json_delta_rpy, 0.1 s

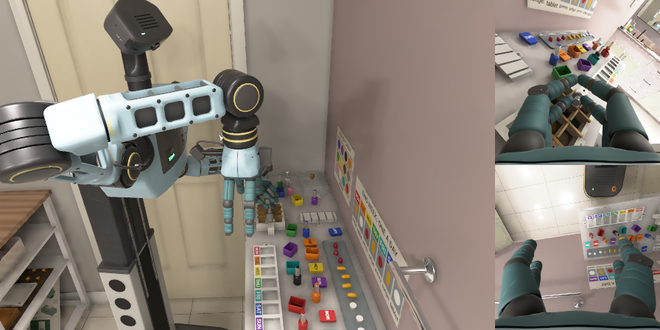R 364 -305 456, 0 0 -100, 0 100 0, 112, tips 19 -66 131, 19 66 131, -19 66 131, -19 -66 131. L 362 249 89, 51 -78 -37, -64 -63 44, 0, tips 18 7 130, 19 -7 130, -19 -14 131, -19 11 131. Base. Camera 468 -841 831, -15 87 -46, 99 14 -5

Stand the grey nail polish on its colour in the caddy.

{"left": {"position": {"x": 0.6, "y": -1.2, "z": 1.8}, "rotation": {"roll": 1.1, "pitch": 0.1, "yaw": 0.0}}}
